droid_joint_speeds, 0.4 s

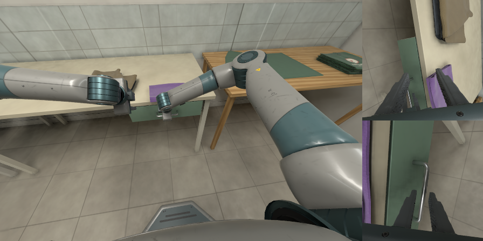R joints 94 11 -118 97 55 -64 11, 697 0 736, 53 0 -85, -85 0 -53, 27. L joints 105 40 -106 132 49 -82 9, 627 161 923, 70 0 -71, 71 0 70, 60. Torso joints 579. Base. Head -8 48. Camera 134 -10 1303, 66 -9 -75, -14 -99 0

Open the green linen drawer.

[-0.06, -0.03, -0.04, -0.10, -0.03, 0.07, -0.02, 0.79, -0.01, 0.00, -0.01, 0.00, -0.01, 0.00, 0.01, 0.53, 0.005, 0.000, 0.000, 0.000, 0.00, 0.00]
